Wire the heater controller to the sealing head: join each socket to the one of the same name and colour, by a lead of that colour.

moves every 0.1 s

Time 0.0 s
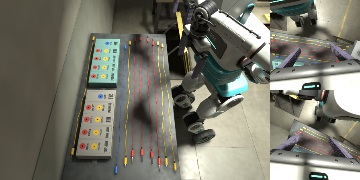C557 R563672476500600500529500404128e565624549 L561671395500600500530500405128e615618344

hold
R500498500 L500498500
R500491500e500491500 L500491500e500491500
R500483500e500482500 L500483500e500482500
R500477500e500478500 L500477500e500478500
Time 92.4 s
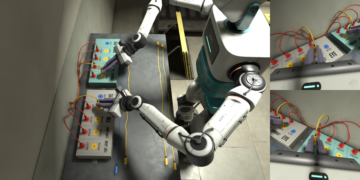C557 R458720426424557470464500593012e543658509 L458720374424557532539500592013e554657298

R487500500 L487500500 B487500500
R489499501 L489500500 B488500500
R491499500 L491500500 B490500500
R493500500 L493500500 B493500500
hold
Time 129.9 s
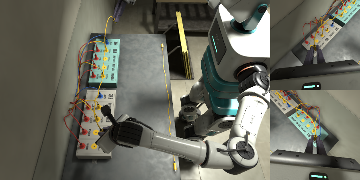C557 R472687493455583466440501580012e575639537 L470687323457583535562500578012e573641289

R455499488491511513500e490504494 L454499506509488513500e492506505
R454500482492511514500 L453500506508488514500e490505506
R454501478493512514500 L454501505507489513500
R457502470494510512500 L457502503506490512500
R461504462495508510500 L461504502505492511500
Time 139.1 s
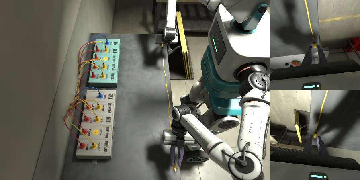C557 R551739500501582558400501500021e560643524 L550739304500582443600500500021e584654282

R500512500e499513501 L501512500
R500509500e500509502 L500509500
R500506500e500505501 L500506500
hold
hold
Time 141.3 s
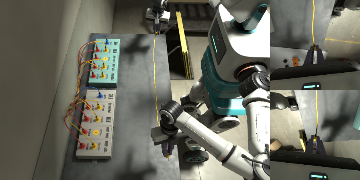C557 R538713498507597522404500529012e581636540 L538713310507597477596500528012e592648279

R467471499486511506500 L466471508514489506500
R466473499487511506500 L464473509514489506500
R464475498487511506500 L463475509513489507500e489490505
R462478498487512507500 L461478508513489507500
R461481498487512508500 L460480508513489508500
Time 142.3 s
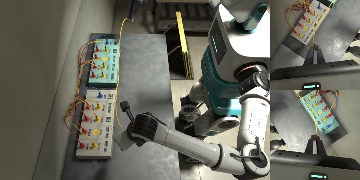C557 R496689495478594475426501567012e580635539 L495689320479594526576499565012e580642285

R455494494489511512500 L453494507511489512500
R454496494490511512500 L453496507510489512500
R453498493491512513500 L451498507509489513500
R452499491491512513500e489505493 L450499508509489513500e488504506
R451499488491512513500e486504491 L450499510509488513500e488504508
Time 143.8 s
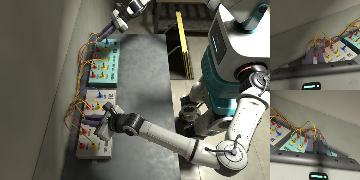C557 R455695461423557471464499593012e563640528 L454695339424556532539500592012e573650288

R522541494e504523508 L523541503
R506548497e497528501 L507548502e500510499
R497544500e494527497 L497544501
R495534501e494520495 L494534500
R495525500e495515495 L495526499e495510504
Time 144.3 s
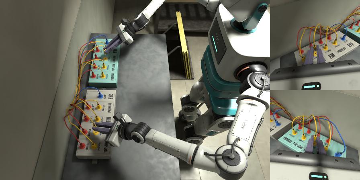C557 R459716460423557471464500593012e563653528 L458716340424557533539500592012e574656287

R496516500e497510496 L497516499e496505503
R498505500e498503498
L500501500e498500501
hold
hold
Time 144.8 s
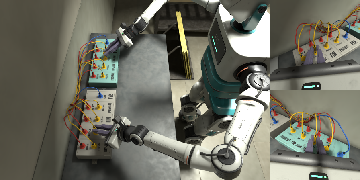C557 R458720460423557471464500593012e562655527 L457720340424557532539500592012e572657288

hold
hold
R500503501 L500504500
R500507501499500501500 L499507500
R500509500 L499509500500499501500
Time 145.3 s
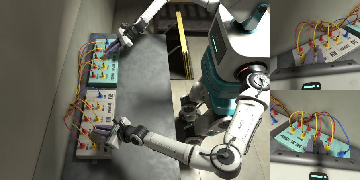C557 R458722460423557470464500593012e562656527 L457722340424557532539500592012e572658289

R500509500 L500509500
R500509500 L500510500
R500512500 L500513499
R500516500 L501518499
R501518500 L501518500
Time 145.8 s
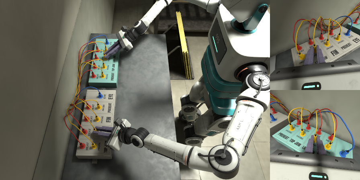C557 R458726460422555470464500593012e562661527 L457726340423555532539500592012e572661289

R502522501 L502522500
R502525501 L502526499
R502522501 L502524499
R502521501 L502521499499500495500
R501515501 L502515500
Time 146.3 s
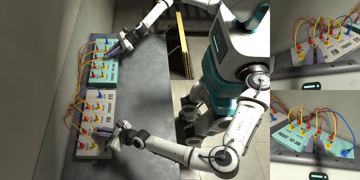C557 R458727460420552469464500593012e563665527 L457727340421552533539500592012e572664289

R501509500 L501509500
R501507500 L501507500
hold
hold
R500502500e497491498 L501503500
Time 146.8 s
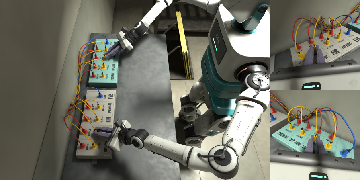C557 R458727460422555470464500593012e562663527 L457727340423554532539500592012e572662289

R500499500 L501499500
R500498500 L501498500
hold
hold
R500498500500500500528 L500498500500500500528
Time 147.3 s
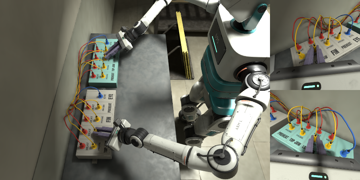C557 R458727460423557470464500593012e562660527 L457727340424556532539500592012e572661289

hold
hold
hold
hold
L501501500
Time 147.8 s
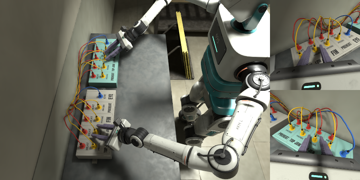C557 R458726460423556470464500593040e562659527 L457726340424556532539500592040e572660289

hold
hold
R504497502 L504497498
R511492505 L511492495
R519485509 L518485491
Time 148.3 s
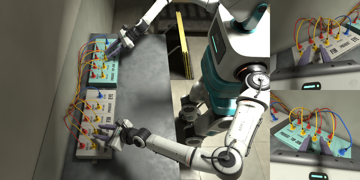C557 R462724461423556470464500593040e563659529 L460724338424556532539500592040e574660288

R524480513 L523479487
R526475515 L526475485
R528473518 L529474483
R529471519e531481522 L529472481e520495492
R529471520 L528470480e537491488
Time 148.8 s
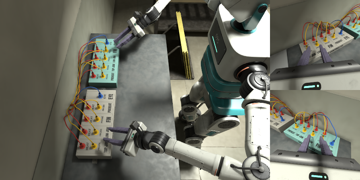C557 R477709470423556470464500593040e578651540 L475709329424556532538500592040e592654279

R526473519 L526472481
R522476517 L522476483
R516481514 L517482487
R512486510 L512486490
R507492506 L507492493
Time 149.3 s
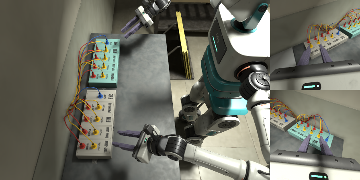C557 R487699478423556470464500593040e594647547 L485699321424556532539500592040e607652276

L502496497
R500500500 L500499500
hold
hold
hold
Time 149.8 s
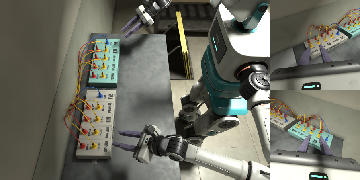C557 R488698478423556470464500593040e595647548 L486698321424556532539500592040e608652276

hold
hold
hold
hold
hold
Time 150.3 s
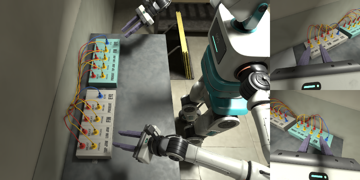C557 R487698478423556470464500593040e595647548 L486698321424556532539500592040e608652276

done
